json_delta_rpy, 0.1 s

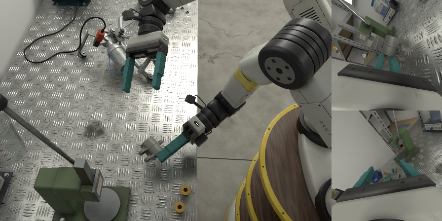R 654 -91 248, 8 93 -36, 85 -25 -46, 90. L 594 23 73, 74 63 -25, -3 -34 -94, 18. Camera 544 435 848, 5 -60 -80, -100 -7 -2

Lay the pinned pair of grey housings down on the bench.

{"left": {"position": {"x": 0.4, "y": -1.9, "z": -8.9}, "rotation": {"roll": -0.1, "pitch": 3.3, "yaw": -0.3}, "grip": 0.00}}
